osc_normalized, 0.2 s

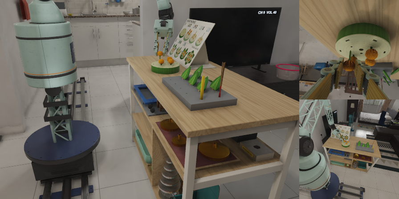R 645 -150 846, -35 -74 -58, 91 -43 0, 30. Camera 218 -1436 1119, 25 88 -40, 96 -27 0

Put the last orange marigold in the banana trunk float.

[0.016, 0.010, -0.016, 0.000, 0.000, 0.000, 0.72]
